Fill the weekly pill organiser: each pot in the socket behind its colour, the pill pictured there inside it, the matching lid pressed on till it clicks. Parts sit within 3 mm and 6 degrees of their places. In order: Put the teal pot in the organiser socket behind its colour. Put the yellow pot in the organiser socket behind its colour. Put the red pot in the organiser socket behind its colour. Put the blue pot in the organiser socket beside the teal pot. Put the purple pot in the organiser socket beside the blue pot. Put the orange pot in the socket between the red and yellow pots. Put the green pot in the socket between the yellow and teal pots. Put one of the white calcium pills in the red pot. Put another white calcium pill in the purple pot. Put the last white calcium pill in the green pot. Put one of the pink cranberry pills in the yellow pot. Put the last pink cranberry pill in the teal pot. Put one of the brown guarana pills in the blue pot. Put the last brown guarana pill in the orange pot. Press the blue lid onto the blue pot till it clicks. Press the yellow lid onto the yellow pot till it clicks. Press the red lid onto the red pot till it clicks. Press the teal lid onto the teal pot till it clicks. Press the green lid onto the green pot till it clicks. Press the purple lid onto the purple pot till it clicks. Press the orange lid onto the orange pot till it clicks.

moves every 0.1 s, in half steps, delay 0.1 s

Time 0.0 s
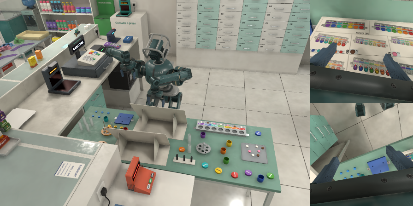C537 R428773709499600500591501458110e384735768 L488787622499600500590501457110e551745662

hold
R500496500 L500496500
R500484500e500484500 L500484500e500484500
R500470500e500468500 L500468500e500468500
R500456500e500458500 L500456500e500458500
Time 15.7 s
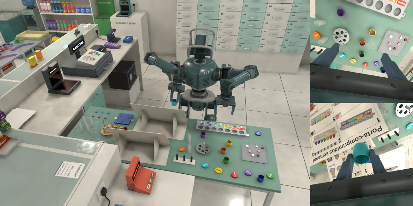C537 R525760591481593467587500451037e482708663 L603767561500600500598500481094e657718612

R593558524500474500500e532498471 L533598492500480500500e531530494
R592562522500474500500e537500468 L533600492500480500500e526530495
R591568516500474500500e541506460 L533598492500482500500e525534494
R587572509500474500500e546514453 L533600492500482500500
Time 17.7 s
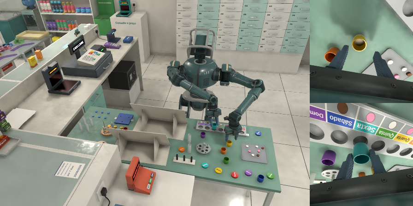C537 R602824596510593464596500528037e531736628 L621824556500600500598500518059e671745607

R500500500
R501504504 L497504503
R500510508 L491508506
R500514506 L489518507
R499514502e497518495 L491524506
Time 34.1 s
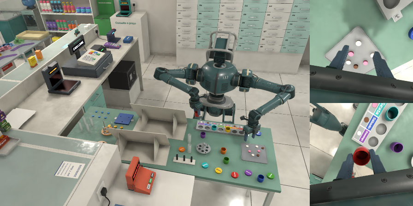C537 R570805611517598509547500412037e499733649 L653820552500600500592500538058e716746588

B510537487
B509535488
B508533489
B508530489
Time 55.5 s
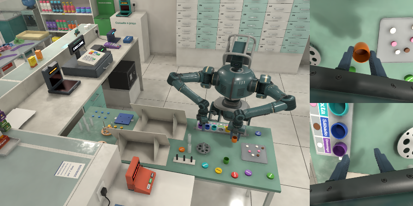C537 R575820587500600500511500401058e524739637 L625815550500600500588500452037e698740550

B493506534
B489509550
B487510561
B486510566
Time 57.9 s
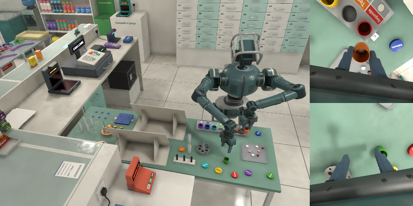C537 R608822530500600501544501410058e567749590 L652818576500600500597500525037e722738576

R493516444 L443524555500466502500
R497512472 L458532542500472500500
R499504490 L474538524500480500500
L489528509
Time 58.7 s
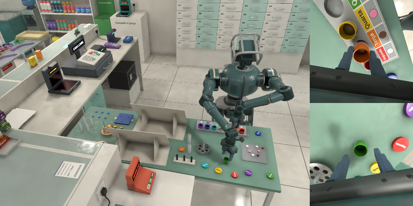C537 R607825517500600500543500410058e578755585 L639827588500600500586500551037e705740575

hold
R500514502 L500506500
R502528504 L498510498
R500536504 L498514498
R500534502 L500514500
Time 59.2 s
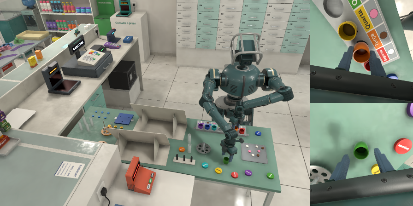C537 R607828518500600500543500410058e578756585 L638828588500600500586500551037e705741575

R500526502 L500516502
R502518500 L500518500
R500510500 L500518500
L500514500
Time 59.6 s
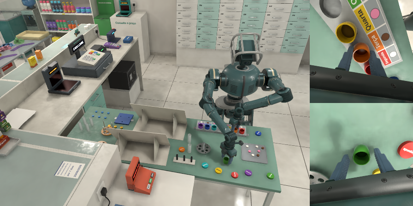C537 R607834518500600500543500410058e578759585 L639832588500600500586500551037e704743575

L500508500
hold
hold
R500500498500498498474
hold
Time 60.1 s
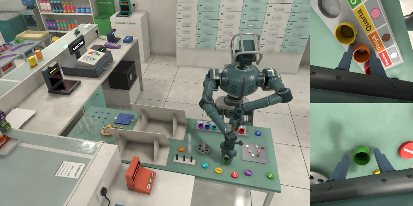C537 R607834518500600500543500410058e578759585 L639833588500600500586500551037e704744575

R500500500502500500500
hold
hold
hold
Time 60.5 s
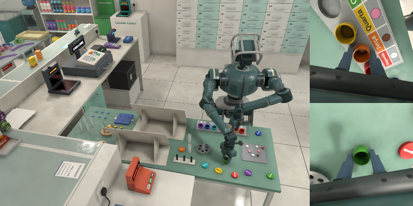C537 R607834518500600501544501410037e578759585 L638833588500600500586500551037e704744575

R500500500500500500493
R500500500500500500504
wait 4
L500506500500500500514
hold
hold
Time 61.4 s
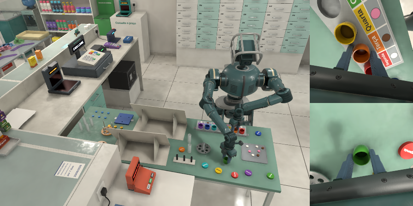C537 R607834518500600501544500410037e578759585 L639833588500600500586499551045e704744575

hold
L500486500
L500464498
L514452481500498500483
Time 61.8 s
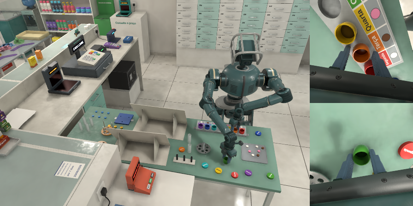C537 R607834518500600501544501410037e578759585 L638831588500600500586500551051e704743575

L538456450500496500500
R500492500 L558470427500494500500
R500476500 L567484414500494500500
R501456516 L568494412500494500500
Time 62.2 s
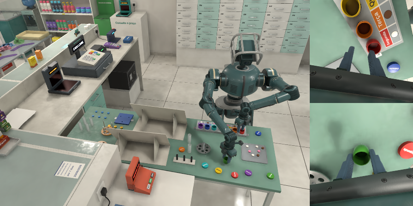C537 R607832518500600501544500410037e578759585 L647823577500600500584500554034e714739575

R504442544 L570500411e561506505
R506444572 L569506414500496498500e551508505
R508458592e433444538 L565514416500494498500e543514504
R509476602e437456540 L554526431
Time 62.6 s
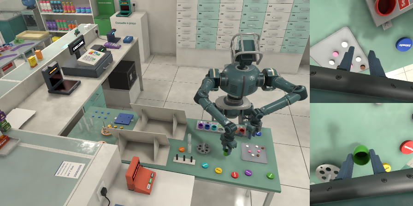C537 R608821528500600499544499410037e569750589 L661824558500600500583500556034e728741576

R510486606e441466541 L536538455500496500500
R510492610e447472541 L518536476
R510496610 L507518491
R510500608504500498500
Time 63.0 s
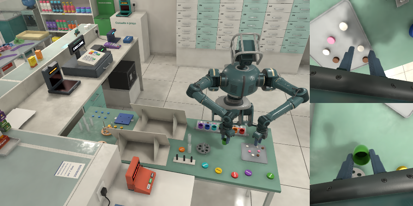C537 R610818550500600499544499410037e557742597 L668830549500600501581500558034e732746576

R510502608
R510504608
R510508608e476490526
R510512606e482492522
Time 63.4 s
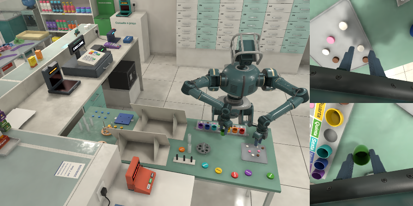C537 R612818570500600500544500410037e548740605 L668830549500600501581500558034e732746576

R509518600e487498515
R507528582
R505538552
R502534526
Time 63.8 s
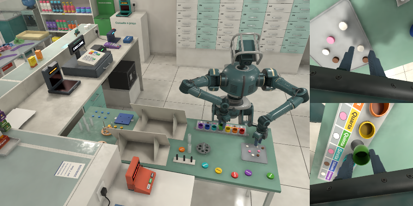C537 R613823592500600500544500410037e545739608 L668830550500600501581500558034e732746576

hold
hold
hold
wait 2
R500500498
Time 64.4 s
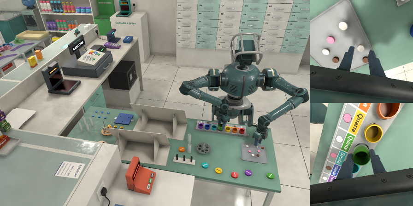C537 R614826593500600500544500410037e545741607 L668830549500600501581500558034e732746576

hold
hold
hold
R498508500 L500502498498512500493
R498514500500502502500 L500502498498522500500
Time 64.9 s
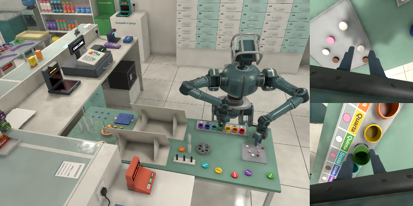C537 R613826593500600500544500410037e545741607 L668830549500600501581500558034e732746576

R498516500 L500502500500528500500
R500514500500500500500 L500502500500528500500
R500516500 L498504498500528500500
R498518500 L498506498500526498500
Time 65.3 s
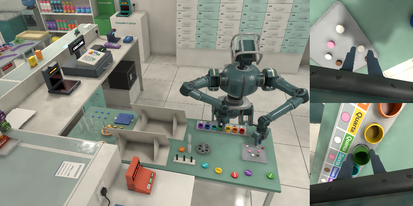C537 R613829593500600500544500410037e546743606 L668831549500600500590500543027e732747576

R500518500 L500510500500518498500
R500514500 L500514502
R498508500 L500518502
R498508500 L500520498
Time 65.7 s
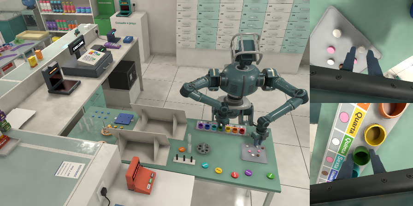C537 R613832593500600500544500410037e546745605 L668833549500600500595500530027e731748575

L500518498
L500514500
hold
hold
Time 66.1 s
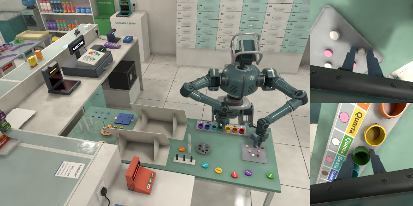C537 R613832593500600500544500410037e546745605 L668836549500600500595500530027e731750575

L498500498500500500488
hold
hold
hold
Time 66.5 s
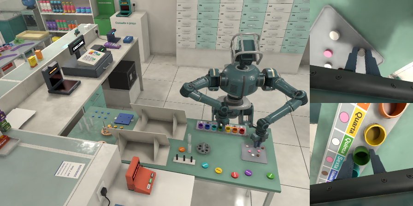C537 R613832593500600500544500410037e546745605 L668836549500600500595500530018e731750575

hold
L500500500500500500497
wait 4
L500500498
hold
hold
hold
R498508500500500500513
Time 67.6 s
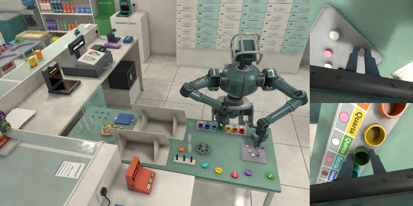C537 R613832593500600500544500410037e546745605 L668836549500600500595500531017e731750575

hold
R500504500
L500500500
L500492500
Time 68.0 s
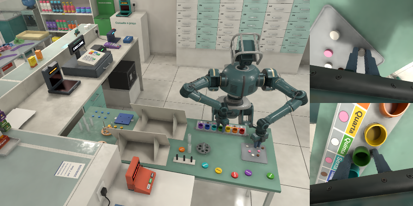C537 R613833593500600500544500410050e546745605 L668836549500600500595500531017e731750575

L500476500500498500500
L509454507500494500500
L522436520500490500500
R502488500 L535428535500486500500e546448524
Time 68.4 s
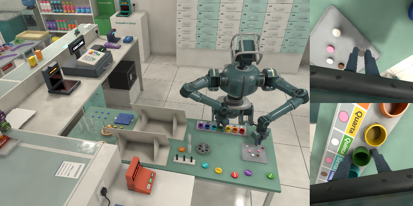C537 R613833593500600500544500410050e546745605 L669830550500600499594500533017e732748575

R502466500 L546432544500484500500e557448531
R515454485500496502484 L553438549502484500500e564458536
R540458454499490506500 L555442553502484500500e568464542
R560470432497484508500 L557446553502484500500e568470546
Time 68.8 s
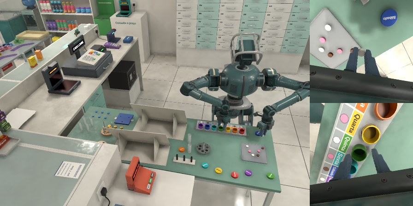C537 R614827592500600500545500410048e546742606 L677817558500600499591500542017e744737582

R569484421495482509500 L559448555502484500500e571474552
R571494419495482509500 L559448557500484500500e569480556
R571498419493482509500 L560450559500484500500e566486560
R571500419493482509500 L559454555502486500500e564492563
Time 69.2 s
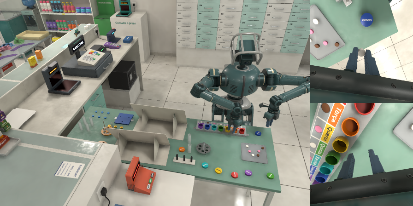C537 R628823577494600497555501417034e564739594 L689805570500600499585501552017e759732593

R571504419493482507500 L555460551502486500500e556498559
R571508419493482507500 L539472537502490498500
R567516422493484507500 L518488518
R554524435492486505500
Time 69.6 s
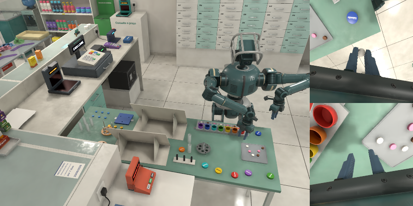C537 R646824558488599491567501425034e583741586 L701797581500600500580500561017e771731605

R536534457494488505500
R518532478496492502500
R505518491
hold
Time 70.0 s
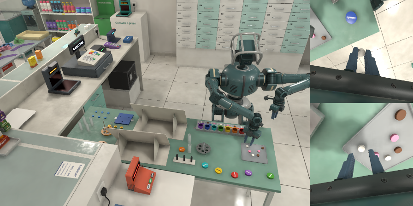C537 R653830551486598487572501430034e595747583 L701797581500600500580500560017e771731605

hold
hold
hold
R502510500
R502518500498500500500
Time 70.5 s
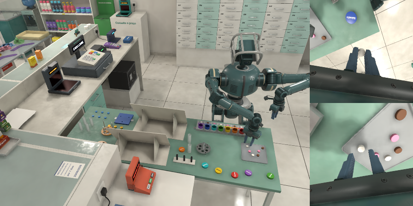C537 R653830550487598487572501430034e594748583 L701797581500600500580500560017e771731605

R502524502
R500524502
R500520500
R500512498
